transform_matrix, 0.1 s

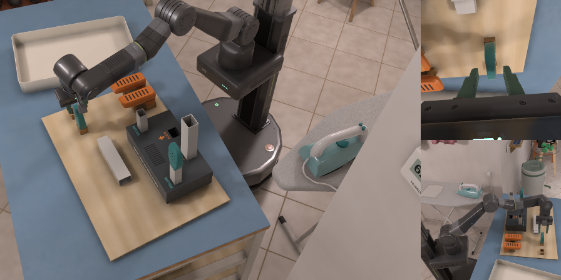R 771 -65 152, -6 -25 -97, 98 -22 0, 42. Base. Camera 1171 887 1278, -45 -40 -80, -72 69 6
matrix: 0.214 0.975 -0.060 0.771 0.942 -0.222 -0.254 -0.065 -0.261 -0.002 -0.965 0.152; gripper: 0.042
base: 0.000 0.000 0.000

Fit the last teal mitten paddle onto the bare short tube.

matrix: 0.211 0.976 -0.054 0.770 0.943 -0.217 -0.252 -0.070 -0.258 0.003 -0.966 0.125
